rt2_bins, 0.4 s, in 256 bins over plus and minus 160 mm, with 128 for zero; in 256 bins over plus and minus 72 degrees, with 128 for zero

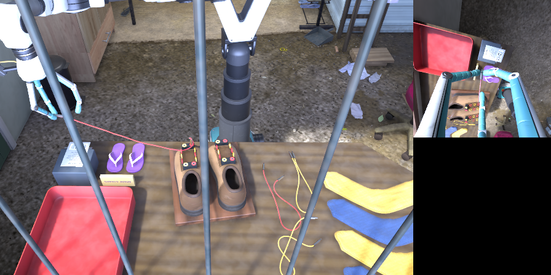R 457 -644 1124, 0 3 -100, -90 43 1, 40, tips 0 -10 199, 7 4 199, -52 30 200. Base. Camera 1298 -304 1835, -69 8 -72, 14 99 -2

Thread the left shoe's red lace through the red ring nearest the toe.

0 132 136 130 128 128 128 219 128 128 128 128 128 128 128 128 128 128 128 128
